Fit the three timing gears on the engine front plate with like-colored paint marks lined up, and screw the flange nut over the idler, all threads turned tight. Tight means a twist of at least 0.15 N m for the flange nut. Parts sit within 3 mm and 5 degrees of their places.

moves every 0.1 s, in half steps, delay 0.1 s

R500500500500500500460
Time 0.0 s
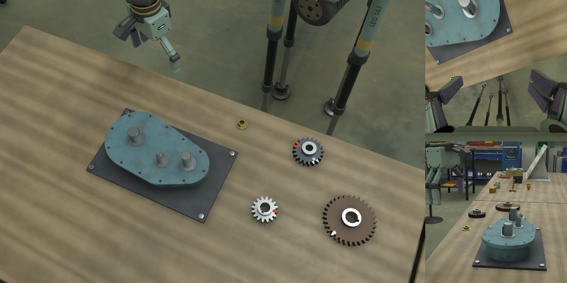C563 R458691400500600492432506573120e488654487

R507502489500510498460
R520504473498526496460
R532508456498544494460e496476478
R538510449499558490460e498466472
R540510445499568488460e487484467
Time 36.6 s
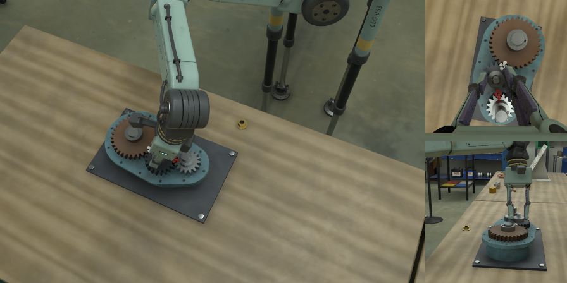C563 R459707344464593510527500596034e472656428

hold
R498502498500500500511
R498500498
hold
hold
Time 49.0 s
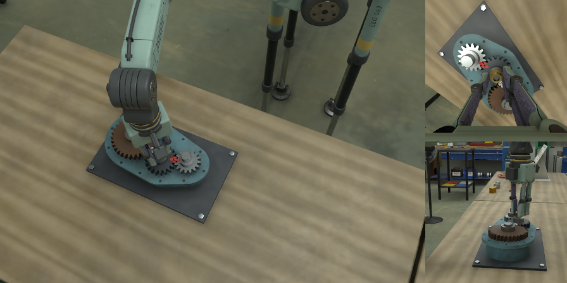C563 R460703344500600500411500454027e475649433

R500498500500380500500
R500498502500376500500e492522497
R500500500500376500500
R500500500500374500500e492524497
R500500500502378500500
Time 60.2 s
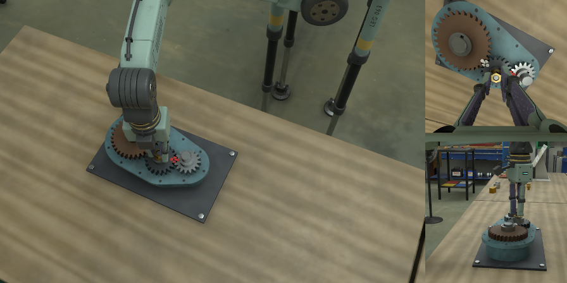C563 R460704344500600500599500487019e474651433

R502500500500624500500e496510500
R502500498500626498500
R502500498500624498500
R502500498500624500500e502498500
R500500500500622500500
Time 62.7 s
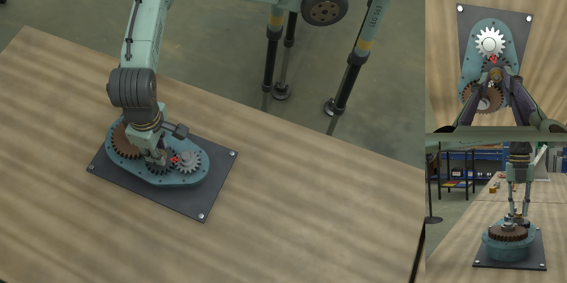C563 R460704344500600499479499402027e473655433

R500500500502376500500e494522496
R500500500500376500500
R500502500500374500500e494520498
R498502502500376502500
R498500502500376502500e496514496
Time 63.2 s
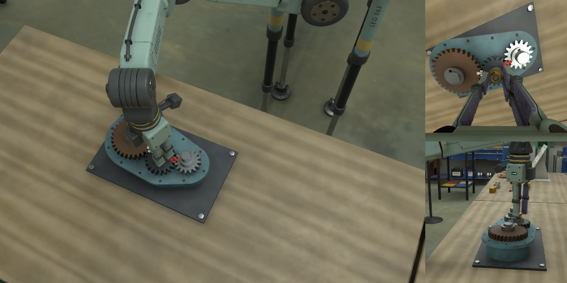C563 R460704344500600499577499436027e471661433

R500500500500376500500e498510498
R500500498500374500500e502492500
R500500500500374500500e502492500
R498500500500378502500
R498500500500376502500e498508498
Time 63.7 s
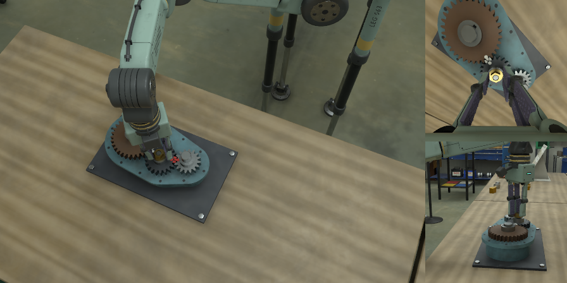C563 R460704345500600500592500539027e471662432

R500500498500374500500e502488500
R500500500502376500500e502490498
R500500500500378500500e498506498
R500502498500376500500e498510498
R500500498500376500500e502492500
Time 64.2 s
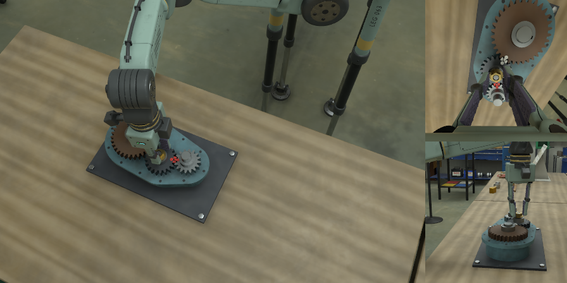C563 R459704344500600500509500600027e470662432

R500498500500374502500e502492500
R500498500500376500500e500502500
R500500500500402500500
R500500498500448500500
R500500500500484500486
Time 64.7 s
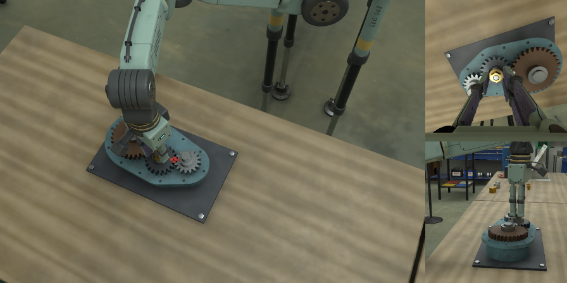C563 R459704344500600500422500563027e470663432

hold
hold
hold
hold
hold
R500500500500526500492
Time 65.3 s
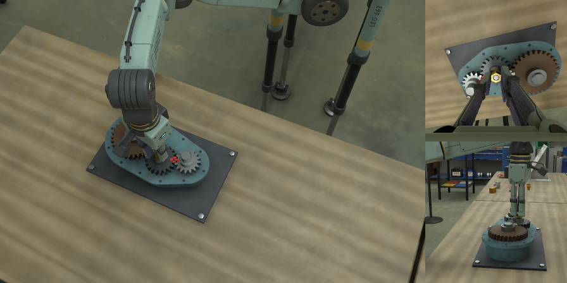C563 R459704344500600500421500561019e470663432

R500500500500572500500e502490502
R500500500500608500500e504482502
R500500500500622500500e506478506
R500500500500626500500
R500500500500626500500e506480504
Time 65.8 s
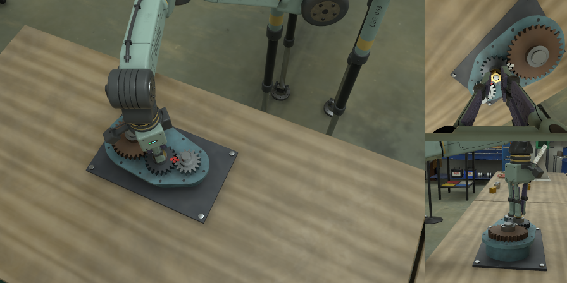C563 R459704344500600500473500596019e471661432

R500500500500624500500e508476507
R500500500500624500500e510470505
R502500500500626500500
R502500500500624500500e510474507
R502500500500622500500
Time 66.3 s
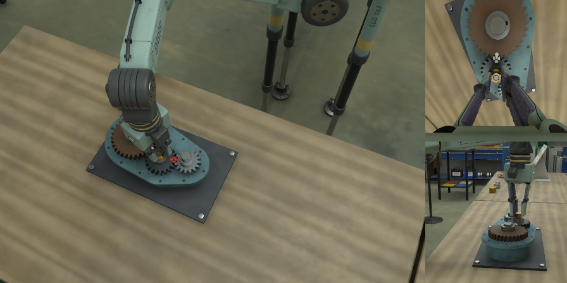C563 R459704344500600500574500567019e473655433

R502500500500624500500
R502500500500624500500e500500500
R502500500500624500500
R502500500500626500500e498506500
R502500500500624500500
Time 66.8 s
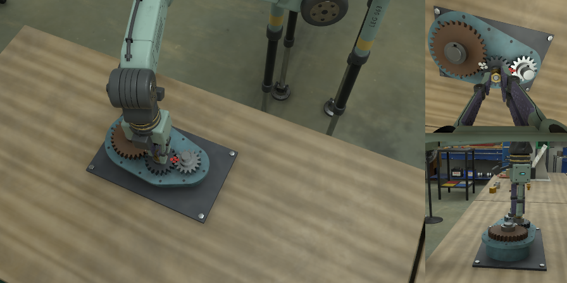C563 R460704344500600500594500466019e474652433

R502500500500624500500
R502500500498624500500e498502498
R502500500498622500500
R502500500498626500500e498504500
R500500498500624498500
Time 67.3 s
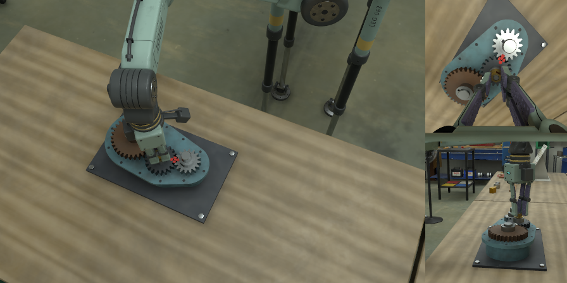C563 R460704344499600500513500401019e474652433

R500500498500624498500
R500500500500624500500e496510500
R500500500500622500500
R500500500500600500500
R500500500500554500500
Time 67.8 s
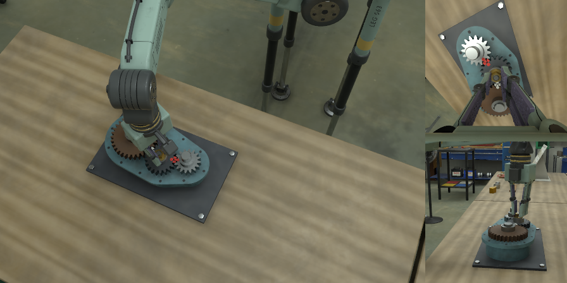C563 R460704344500600500418500442019e473652433

hold
hold
hold
R502500500500500500510
R502500500500500500508
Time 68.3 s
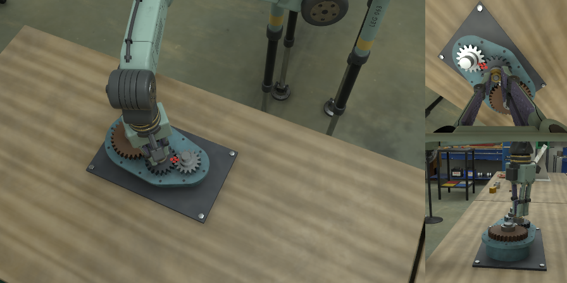C563 R460704344500600500407500463019e474652433

hold
hold
R498500500500472500500e500502502
R500500500500426500500
R500500500500392500500e492522501
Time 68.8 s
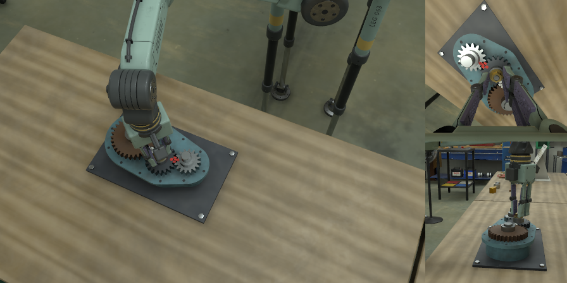C563 R460704344500600500413500451027e474652433

R502500500500380500500
R500500502500378500500e492524497
R500502500500374500500
R498500500500374500500e494520498
R500500500500374500500
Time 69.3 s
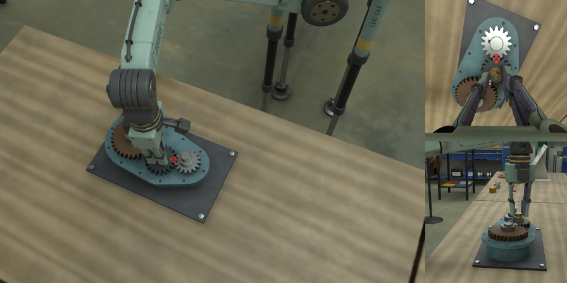C563 R460704344500600499500499400027e472658433

R500500502500378502500e496514500
R500502502500376500500
R500500502502374500500e496518496
R500500500500376500500e500498498
R500500500500374500500e504486504
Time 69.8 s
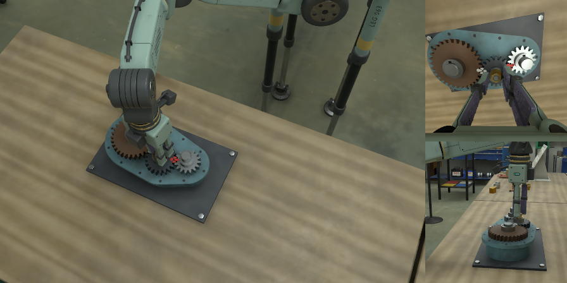C563 R460704344500600500588500453027e470663432

R498500502500376502500
R498500500500376502500e496514496
R498500498500376500500e500498498
R500500498500378500500e504484500
R500500500500376500500
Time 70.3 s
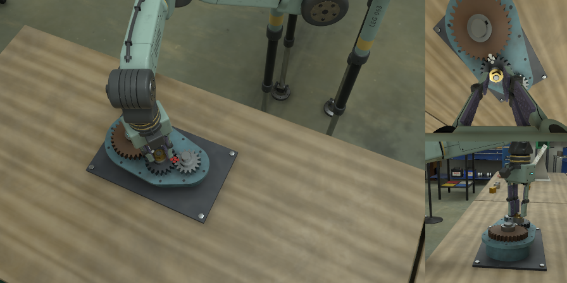C563 R459704344500600500582500557027e470663432

R500500500500376500500e498510498
R498500498500374500500e498506496
R500500500500378502500e502488500
R500500500500376500500e502492502
R500500500500376500500
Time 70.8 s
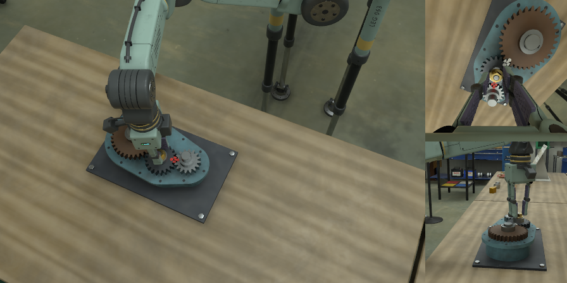C563 R459704344500600500487500599027e470662432

R500500498500378500500e496518496
R502500498500402500500
R500500500500450500500
R500500500500484500486
hold
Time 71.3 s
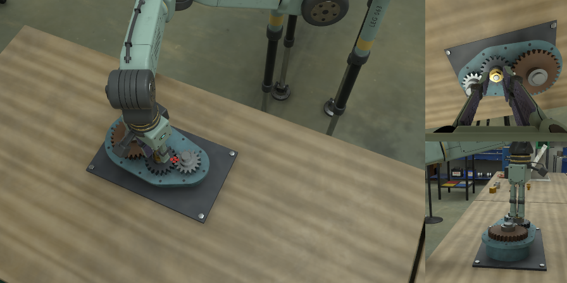C563 R459704344500600500421500562027e470665431

hold
hold
hold
hold
R500500500500526500491
R500500500500574500500e502490502
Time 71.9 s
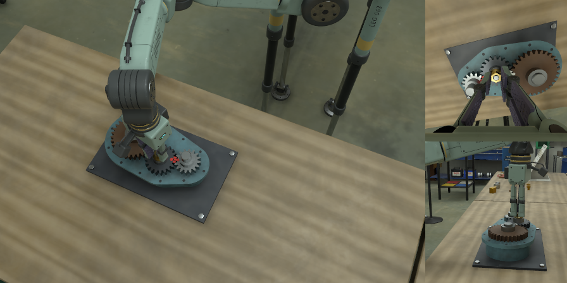C563 R459704344500600500421500562019e470665431

R500500500500610500500e504482504
R500500500500622500500e506478506
R500500500500622500500
R500500500500622500500e506480504
R500500500500626500500
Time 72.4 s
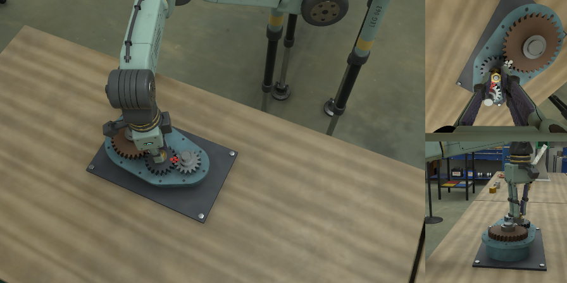C563 R459704344500600500495500600019e471661432

R500500500500626500500e508474505
R502500500500624500500
R502500500500624500500e508472505
R502500500500620500500
R502500500500622500500e510472503
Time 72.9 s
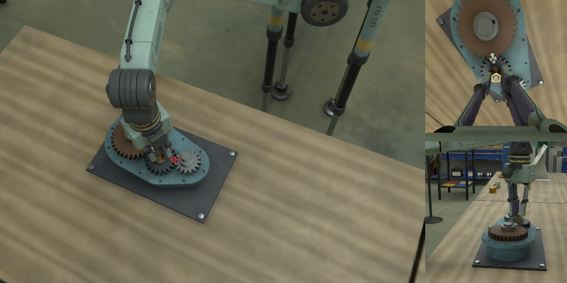C563 R459704344500600500587500550019e472655433

R502500500500624500500
R502500500500626500500e502494500
R502500500500624500500
R502500500500622500500e498506500
R502500500500622500500
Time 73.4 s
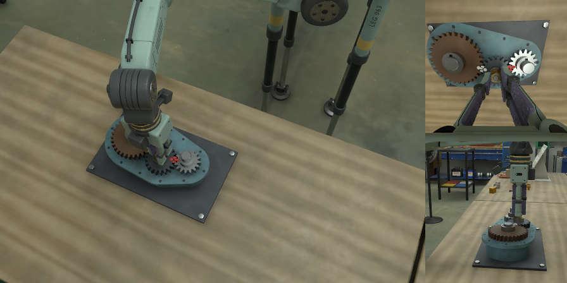C563 R460704344500600500584500446019e474652433

R502500500498624500500
R502500500498610500500
R502500500500582498500e496512500
R502500500500558498500
R502500500500550498500
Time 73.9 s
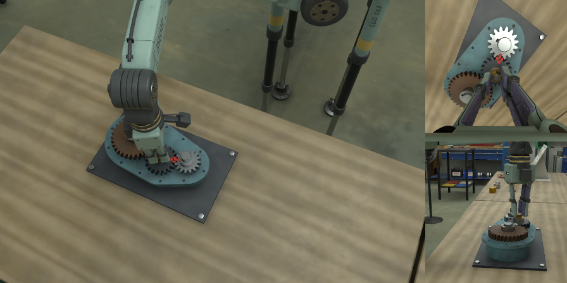C563 R460704344500600500504500400019e474651433

R502500500500538500500
R500500500500522500500
hold
R500500500
hold
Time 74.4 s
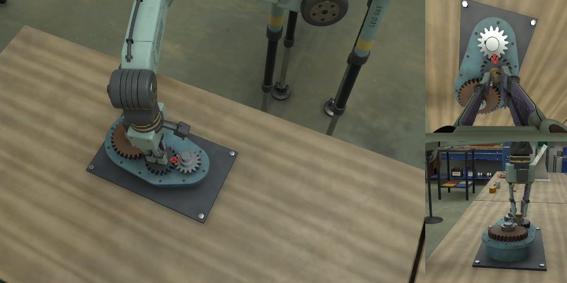C563 R460704344500600500478500402019e474652433

R500500500500506500500
R500500500500518500500
R500500500500522500500
hold
hold
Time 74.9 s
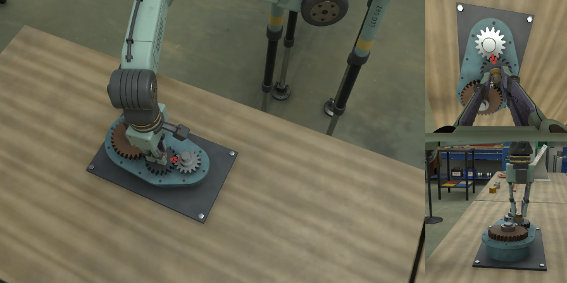C563 R460704344500600500469500405020e474652433

hold
R500500500500502500510
hold
hold
hold
hold
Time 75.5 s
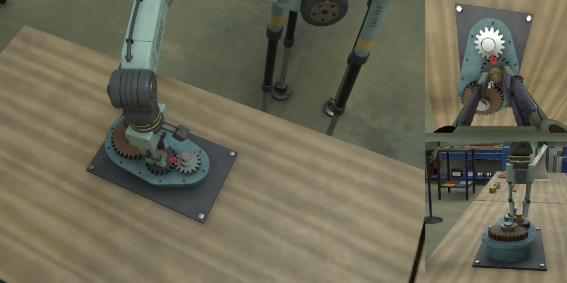C563 R460704344500600500468500405030e474652433

hold
R500490500
R500476500
R504460502498494502540
R510452507493484508540e501494518
R515446515489470515540e499498538
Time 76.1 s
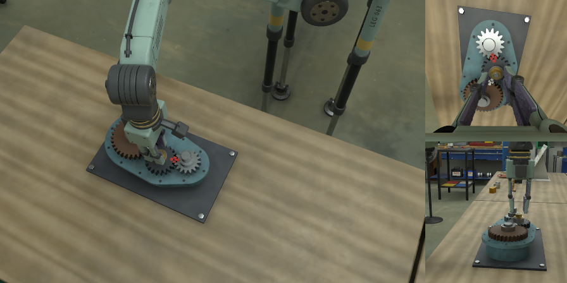C563 R460700344499600499469499405030e474650433

R522446524484456523540e503494560
R528448528484448529540e507494571
R532450529485446533540e501514564
R530452526487448533540e499520558
R528456526492454531540
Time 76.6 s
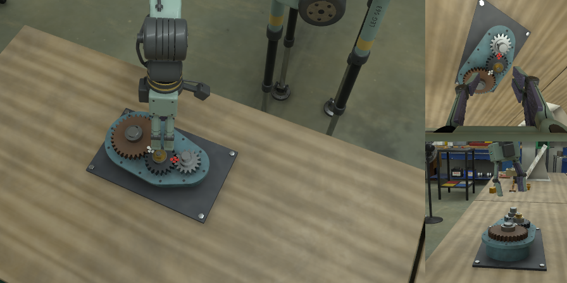C563 R466686350482597483508484402069e475650448

R526462524494464526540
R521472520497476518533
R511486511499488508500
R504494504
hold
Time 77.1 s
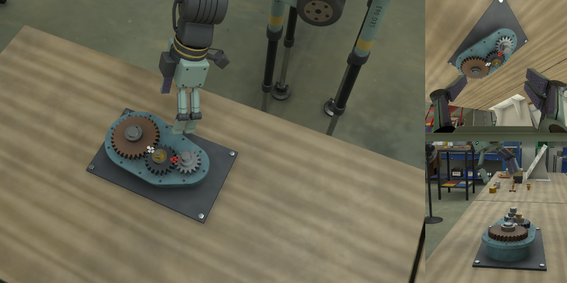C563 R472678355469590471538484409113e476651458

R500500500502500500500
hold
R500500500500500500500
hold
hold
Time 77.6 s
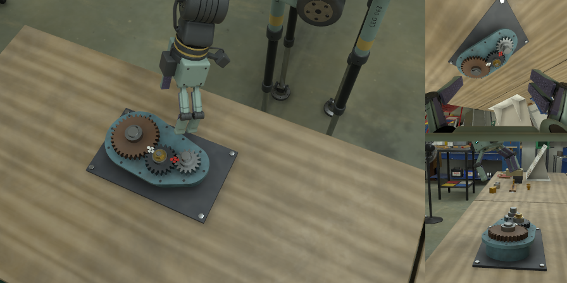C563 R472678355469591471539484409120e476651458

hold
hold
hold
hold
hold
